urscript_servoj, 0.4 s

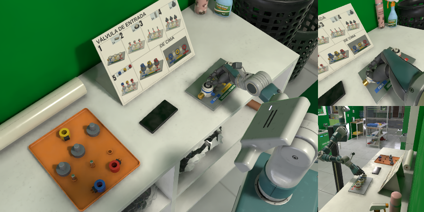R joints -42 30 51 112 51 -40 65, 339 -552 999, 72 27 -64, 30 -95 -6, 1, tips 16 34 124, 16 55 126, 6 45 63, -10 43 56, -22 42 51. Torso joints 811. Base. Camera 147 392 2127, 23 -54 -81, -91 -41 1
servoj([-0.7378, 0.5317, 0.8986, 1.9599, 0.8824, -0.7024, 1.1432])
rq_move(251)
set_thumb([0.016, 0.034, 0.124])
set_index([0.016, 0.055, 0.126])
set_middle([0.006, 0.045, 0.063])
set_ring([-0.010, 0.043, 0.056])
set_little([-0.022, 0.042, 0.051])
set_torso([0.811])
set_base([0.000, 0.000, 0.0000])

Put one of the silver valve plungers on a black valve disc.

rq_move(243)
set_thumb([0.016, 0.031, 0.124])
set_index([0.016, 0.056, 0.126])
set_middle([0.006, 0.045, 0.062])
set_little([-0.021, 0.041, 0.051])
